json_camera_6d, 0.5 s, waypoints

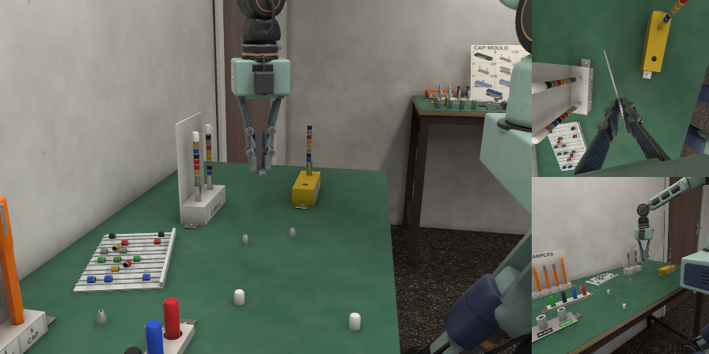R -11 -30 893, 0 95 30, 99 -5 16, 10. Base. Camera 340, 0 -96 -29
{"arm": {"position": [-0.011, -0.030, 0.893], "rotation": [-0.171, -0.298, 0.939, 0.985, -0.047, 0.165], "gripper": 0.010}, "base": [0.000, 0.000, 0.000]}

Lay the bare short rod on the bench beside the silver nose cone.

{"arm": {"position": [0.006, -0.012, 0.830], "rotation": [-0.719, -0.200, 0.666, 0.696, -0.211, 0.687], "gripper": 0.000}, "base": [0.000, 0.000, 0.000]}
